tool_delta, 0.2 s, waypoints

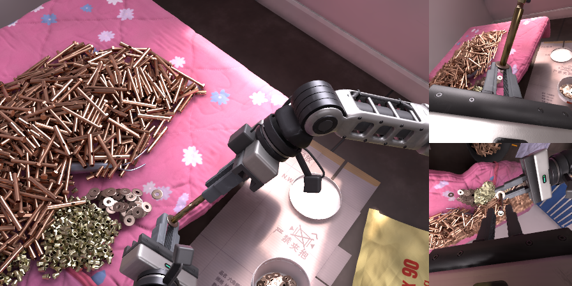R 21 706 388, -67 70 -23, -18 -46 -87, 20. L -51 784 361, 5 37 93, 76 59 -28, 12. Camera 972, 3 83 56, 100 -3 0

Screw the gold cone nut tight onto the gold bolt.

R500501500500500500480 L500500500500500500488
